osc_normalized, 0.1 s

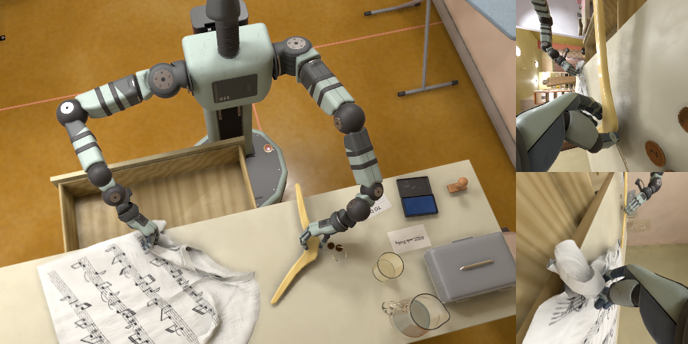R 506 -373 996, 47 -22 -85, 47 88 3, 0, tips 12 52 99, 22 58 106, 4 30 101, -11 41 102. L 631 143 995, 48 -25 -84, 39 92 -5, 37, tips 13 -18 104, 17 -69 105, 4 -67 105, -11 -62 102. Camera 971 -136 2513, -38 10 -92, 23 97 1

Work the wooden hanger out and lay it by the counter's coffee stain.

[0.001, -0.003, -0.002, 0.000, 0.000, 0.000, 1.00, 0.000, 0.000, 0.000, 0.000, 0.000, 0.000, 0.000, 0.000, 0.000, 0.000, 0.000, 0.000, 0.081, -0.036, -0.011, 0.000, 0.000, 0.089, 0.46, 0.000, 0.000, 0.000, 0.000, 0.000, 0.000, 0.000, 0.000, 0.000, 0.000, 0.000, 0.000]
